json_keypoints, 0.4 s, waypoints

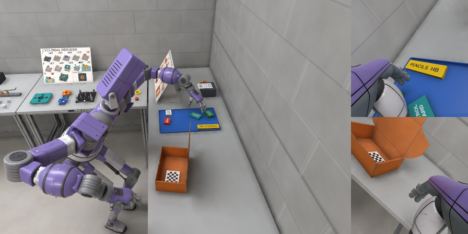R 349 -402 153, 0 0 -100, 87 50 0, 96, tips 15 -12 123, 24 106 124, 6 106 126, -10 40 66. L 495 455 88, 0 -1 -100, -96 28 0, 96, tips 15 12 123, 24 -105 124, 6 -105 125, -10 -41 66. Base. Camera 700 -898 1093, -20 76 -62, 97 26 0
{"right": {"points": [348.6, -402.1, 272.6, 298.7, -431.0, 152.4, 399.3, -373.2, 152.8], "thumb": [14.8, -12.0, 123.0], "index": [23.6, 105.9, 124.0], "middle": [6.3, 106.3, 125.5], "ring": [-9.8, 40.2, 66.4]}, "left": {"points": [495.2, 456.7, 207.6, 439.7, 471.7, 87.4, 550.9, 438.7, 87.9], "thumb": [14.7, 11.7, 123.2], "index": [24.2, -104.9, 124.3], "middle": [6.3, -105.4, 125.3], "ring": [-10.2, -40.5, 65.6]}, "base": [0.0, 0.0, 0.000]}

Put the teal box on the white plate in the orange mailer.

{"right": {"points": [348.7, -402.3, 272.5, 298.8, -431.2, 152.4, 399.3, -373.4, 152.6], "thumb": [14.8, -12.2, 123.4], "index": [23.7, 105.3, 124.2], "middle": [6.4, 105.9, 125.4], "ring": [-9.5, 40.2, 67.1]}, "left": {"points": [497.0, 468.1, 206.6, 441.7, 484.2, 86.4, 552.7, 450.5, 86.8], "thumb": [14.8, 12.0, 123.2], "middle": [6.2, -105.6, 125.3], "ring": [-10.3, -40.9, 65.3]}}
